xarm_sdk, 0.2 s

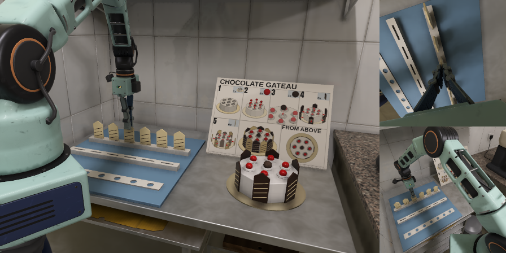R 443 453 900, 1 1 -100, 83 56 1, 3. Base. Camera -16 -477 1251, 60 73 -33, 78 -63 2
arm.set_servo_cartesian([443.1, 452.7, 900.4, 179.3, 0.0, 124.0])
arm.set_gripper_position(16)
base.move(0.0, 0.0, 0.0)

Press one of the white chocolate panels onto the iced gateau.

arm.set_servo_cartesian([444.2, 448.0, 932.3, 179.3, 0.0, 122.0])
arm.set_gripper_position(0)
base.move(-0.1, -0.1, 0.0)
